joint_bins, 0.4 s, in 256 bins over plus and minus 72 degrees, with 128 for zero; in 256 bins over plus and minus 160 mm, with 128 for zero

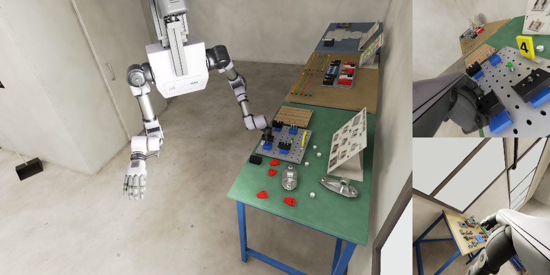R joints 0 0 120 -14 -52 5, 535 -313 405, 51 -19 -84, 85 -7 53, 96, tips 15 -12 123, 26 105 124, 5 106 125, -16 106 122, -40 102 103. L joints -41 26 99 0 -87 147, 59 508 101, 0 0 -100, 70 -71 0, 26, tips 15 -25 124, 22 -66 126, 5 -66 125, -12 -43 55, -28 -40 51. Torso joints 767. Base. Camera 1275 -125 1152, -79 13 -60, 26 96 -13

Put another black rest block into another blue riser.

128 128 128 128 128 128 255 128 128 128 128 128 128 128 128 128 128 128 128 128 128 128 132 124 120 125 133 126 29 128 128 128 128 128 128 128 128 128 128 128 128 128 128 128 128 128 128 128
